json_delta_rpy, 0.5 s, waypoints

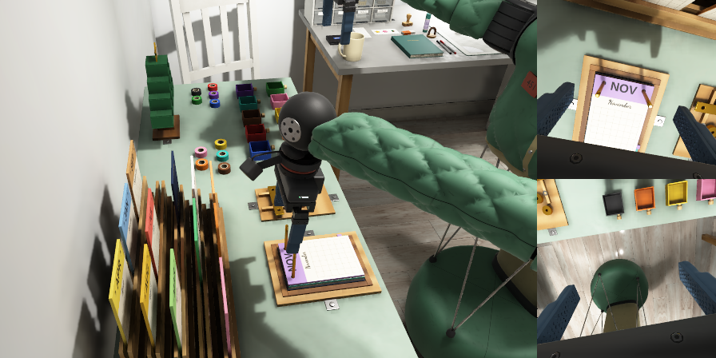R 608 -206 314, 0 0 -100, 0 -100 0, 110. L 834 201 128, 12 -1 -99, -8 -100 0, 110. Camera 1006 752 684, -19 -76 -62, -97 24 1

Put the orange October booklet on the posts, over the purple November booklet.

{"right": {"position": {"x": -0.2, "y": 0.3, "z": 0.2}, "rotation": {"roll": 0.0, "pitch": -0.1, "yaw": 0.0}}, "left": {"position": {"x": 55.7, "y": -2.1, "z": 25.2}, "rotation": {"roll": -2.8, "pitch": -34.0, "yaw": 0.9}}}
